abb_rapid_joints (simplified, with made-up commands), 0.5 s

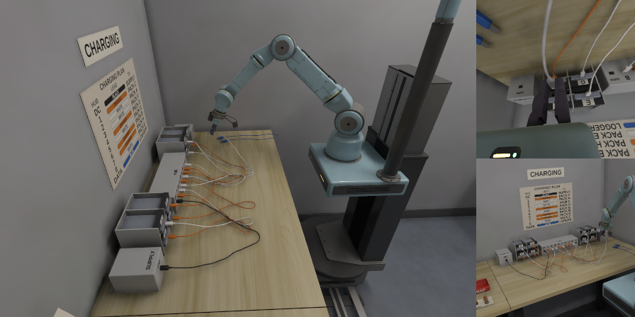R joints 26 44 14 95 -13 24 -20, 660 -157 115, 38 1 -93, -4 100 0, 11. Torso joints 527. Base. Camera 555 1024 707, -1 -84 -54, -100 3 -2
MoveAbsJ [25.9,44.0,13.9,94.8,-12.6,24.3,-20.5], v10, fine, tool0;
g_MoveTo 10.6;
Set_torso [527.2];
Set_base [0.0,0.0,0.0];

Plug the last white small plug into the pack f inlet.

MoveAbsJ [21.4,53.1,11.4,74.6,-15.1,36.2,-21.8], v200, fine, tool0;
g_MoveTo 0.0;
Set_base [0.0,0.2,0.0];
